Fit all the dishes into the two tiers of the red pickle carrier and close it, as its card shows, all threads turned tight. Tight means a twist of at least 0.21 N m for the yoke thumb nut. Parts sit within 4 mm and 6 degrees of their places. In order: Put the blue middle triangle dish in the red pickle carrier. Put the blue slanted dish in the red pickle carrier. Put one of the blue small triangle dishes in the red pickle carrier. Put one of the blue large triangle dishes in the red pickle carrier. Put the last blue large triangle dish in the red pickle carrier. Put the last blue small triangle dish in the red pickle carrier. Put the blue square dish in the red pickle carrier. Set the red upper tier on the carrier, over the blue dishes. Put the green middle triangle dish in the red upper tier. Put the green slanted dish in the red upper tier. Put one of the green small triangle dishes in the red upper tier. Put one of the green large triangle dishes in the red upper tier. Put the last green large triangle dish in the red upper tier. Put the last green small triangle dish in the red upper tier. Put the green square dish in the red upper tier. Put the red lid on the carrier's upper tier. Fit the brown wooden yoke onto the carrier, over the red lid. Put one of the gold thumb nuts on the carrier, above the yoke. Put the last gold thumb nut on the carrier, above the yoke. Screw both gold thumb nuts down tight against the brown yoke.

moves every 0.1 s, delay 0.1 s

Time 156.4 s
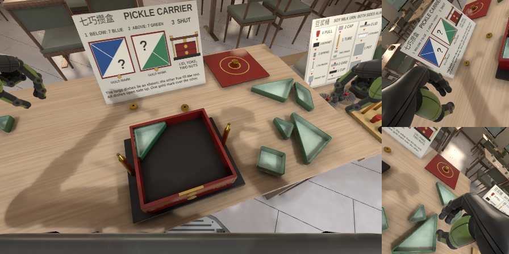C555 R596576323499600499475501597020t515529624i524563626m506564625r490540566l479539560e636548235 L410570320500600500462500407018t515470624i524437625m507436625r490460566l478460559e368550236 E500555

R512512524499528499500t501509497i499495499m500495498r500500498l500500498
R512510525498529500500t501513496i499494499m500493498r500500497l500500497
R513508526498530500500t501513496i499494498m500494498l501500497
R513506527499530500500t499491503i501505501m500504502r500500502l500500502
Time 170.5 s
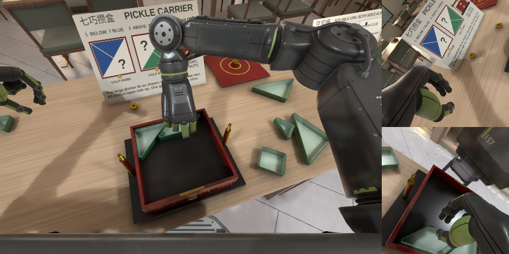C555 R499592318497599514515514402018t515530625i524563626m507563625r490540566l479539559e564542316 L401579323500600499470499404018t515470624i524437625m507436625r490460566l478460559e369551232 E500555

R528477499499527500500 L452510515500489500500
R530480500499528500500 L452507515500488501500
R531483500498529501500 L452507514500488501500
R530486499498529501500e542493482 L452507514500488501500
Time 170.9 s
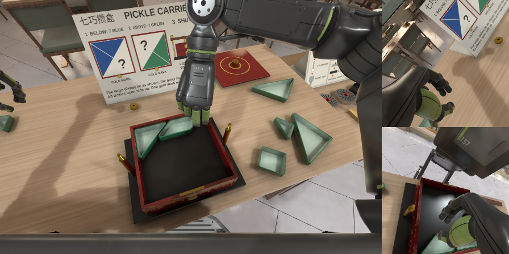C555 R510582318503599512476513404018t515530625i524563626m507563625r490540566l479539560e581536312 L380584330500600498487498401018t515470624i524437625m507436625r490460566l478460559e369551233 E500555

R531488500499529501500 L451507515500488501500
R532488500499529501500 L451508515500488501500
R532490500499529501500 L453511514499488501500
R533491500499529501500 L453515514500488501500
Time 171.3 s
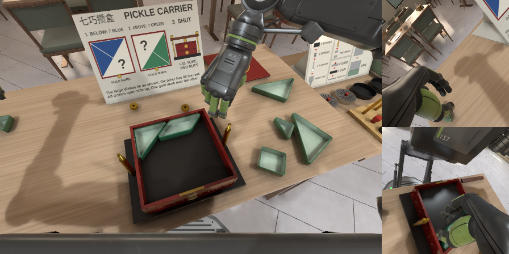C555 R524576318506600508437510423018t515530625i524563626m507563625r490540566l479539560e600534302 L358588337501600498505498400018t515470624i524437625m507436625r490460566l478460559e368550239 E500555

R533492500499529501500e536498468 L456519514500489501500
R533493499499529501500e534500466 L461524512500490501500
R534494499499529501500e532502464 L471527509500492501500
R534495500500529502500e529505463 L481528506500495501500
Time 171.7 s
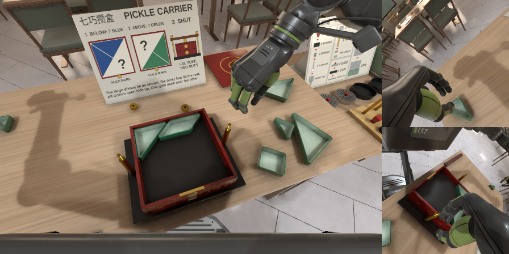C555 R538573319507600504410508458018t515530625i524563626m507563625r490540566l479539560e616535288 L339597343501600496522496402018t515470624i524437625m507436625r490460566l478460559e369550250 E500555

R534495500500529502500e525506463 L491524503501497501500
R534495500500528501500e522506463 L497518501
R534496499500528501500 L500509500
R535496500500529501500
